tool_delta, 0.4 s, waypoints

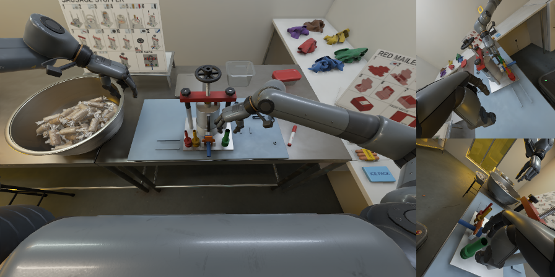R 84 508 353, -3 100 1, -99 -3 11, 42, tips 17 18 123, 26 76 124, 6 77 124, -13 40 67. L -300 380 425, 0 100 0, -98 0 -21, 25, tips 17 -18 124, 26 -75 125, 6 -44 75, -13 -40 66. Base. Head 0 58. Camera 654, 0 85 52, 100 0 0

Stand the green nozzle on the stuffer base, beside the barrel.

R500447454501501500518t500491500i501509500m500509501r500500500 L500500500500500500499t500500500i500500500m500499500r500500500 B500500500
